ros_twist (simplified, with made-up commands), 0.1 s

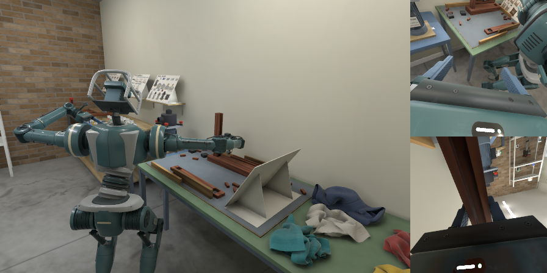R 454 -569 198, 75 66 0, -66 75 0, 42. L 362 258 281, -3 -86 -51, -100 4 0, 110. Base. Camera -1087 -417 620, 96 -4 -26, -3 -100 3

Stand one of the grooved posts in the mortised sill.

right_twist: {linear: {x: 0.001, y: -0.001, z: -0.010}, angular: {x: 0.00, y: 0.00, z: 0.00}}
right_gripper: {position: 0.060}
left_twist: {linear: {x: 0.000, y: 0.000, z: 0.000}, angular: {x: 0.00, y: 0.00, z: 0.00}}
left_gripper: {position: 0.110}
cmd_vel: {linear: {x: 0.000, y: 0.000}, angular: {z: 0.00}}
